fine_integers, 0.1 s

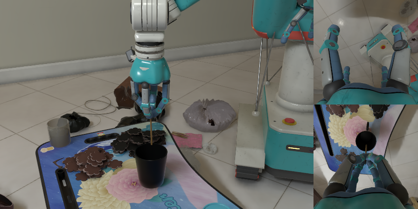R 636 -420 451, 0 -1 -100, 0 100 -1, 0, tips 0 -5 123, 4 0 123, 0 7 123, -8 0 123. L 413 -65 577, -1 0 -100, 0 -100 0, 126, tips 0 73 123, 73 0 123, 0 -73 123, -73 0 123. Camera 1274 -241 769, -88 -23 -41, -25 97 0
63608,-42006,45062,48,-31391,88,0,0,-509,12320,448,0,12315,0,697,12275,-783,0,12338,41344,-6485,57726,31407,-2,-80,12610,0,7273,12311,7281,0,12308,0,-7280,12308,-7280,0,12308

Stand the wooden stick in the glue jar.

63258,-42704,45094,-226,-31379,87,0,0,584,11667,-1096,0,11350,0,-858,11280,883,0,11280,41339,-6486,57731,31407,-2,-80,12610,0,7274,12311,7281,0,12308,0,-7280,12308,-7280,0,12308
